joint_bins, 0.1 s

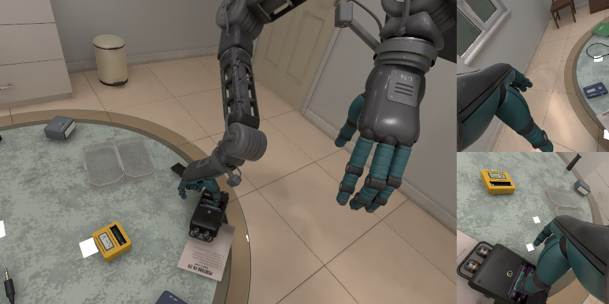R joints 9 49 -55 104 11 -82 119, 370 -311 49, -6 14 -99, 42 -89 -15, 48, tips 16 5 125, 15 92 125, 6 44 74, -10 40 66. L joints 103 3 -107 114 70 -97 138, 384 -58 379, 0 -1 -100, -89 -45 0, 96, tips 15 12 123, 21 -106 124, 4 -106 125, -13 -107 122. Torso joints 505. Camera 720 -44 620, -64 -39 -67, -63 76 16

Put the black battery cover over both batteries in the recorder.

125 134 130 138 129 124 130 133 128 127 128 128 128 128 128 128 128 128 128 128 128 128 128 128 128 128 128 255 128 128 128 128 128 128 128 128 128 128 128 128 128
